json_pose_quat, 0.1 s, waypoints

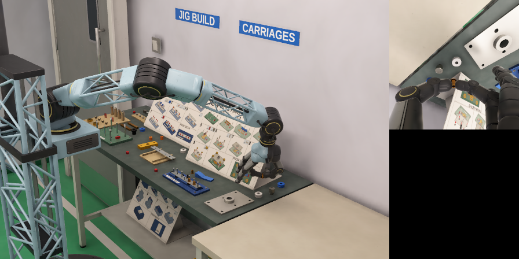R 625 -587 89, 17 25 -95, -71 70 6, 5, tips 0 -16 157, 30 94 176, 0 12 159, -30 94 177. Base. Camera -752 -1840 1011, 59 72 -36, 77 -64 0
{"arm": {"position": [0.625, -0.587, 0.089], "rotation": [0.126, -0.380, 0.913, 0.084], "gripper": 0.005, "thumb": [0.000, -0.016, 0.157], "index": [0.030, 0.094, 0.176], "middle": [0.000, 0.012, 0.159], "ring": [-0.030, 0.094, 0.177]}, "base": [0.000, 0.000, 0.000]}

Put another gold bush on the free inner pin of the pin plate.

{"arm": {"position": [0.574, -0.507, 0.089], "rotation": [0.105, -0.456, 0.879, 0.092], "gripper": 0.000, "thumb": [0.000, -0.013, 0.155], "middle": [0.000, 0.005, 0.156], "ring": [-0.030, 0.095, 0.176]}}
